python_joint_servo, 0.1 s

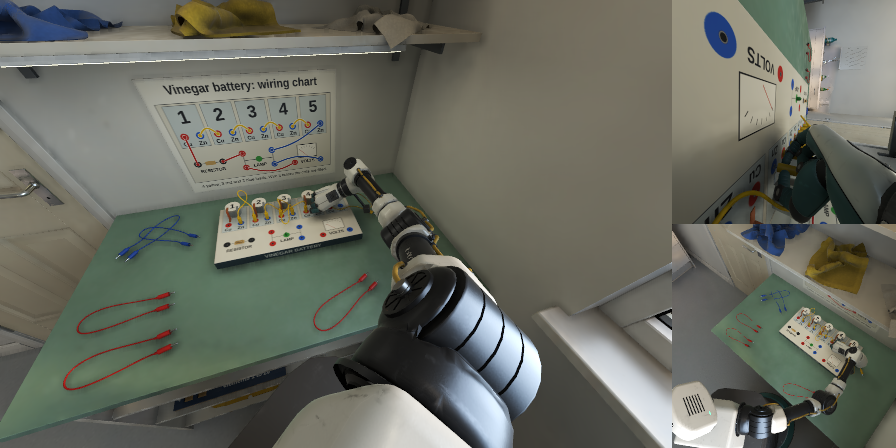R joints 28 51 55 98 -72 -136, 530 -533 898, 74 -6 -67, 8 100 0, 1, tips 16 36 106, 18 58 109, 6 45 62, -10 44 56, -22 42 51. Torso joints 380. Base. Head -50 45. Camera 51 -68 1483, 44 -54 -72, -77 -64 1
arm.servo_j([0.494, 0.883, 0.960, 1.715, -1.263, -2.378])
arm.gripper.move(0.001)
arm.move_thumb(0.016, 0.036, 0.106)
arm.move_index(0.018, 0.058, 0.109)
arm.move_middle(0.006, 0.045, 0.062)
arm.move_ring(-0.010, 0.044, 0.056)
arm.move_little(-0.022, 0.042, 0.051)
torso.move(0.380)
base.move(0.000, 0.000, 0.000)
head.move(-0.881, 0.785)

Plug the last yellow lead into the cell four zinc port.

arm.servo_j([0.504, 0.871, 0.930, 1.706, -1.267, -2.402])
arm.gripper.move(0.000)
arm.move_thumb(0.021, 0.059, 0.091)
arm.move_index(0.024, 0.034, 0.091)
arm.move_ring(-0.010, 0.044, 0.055)
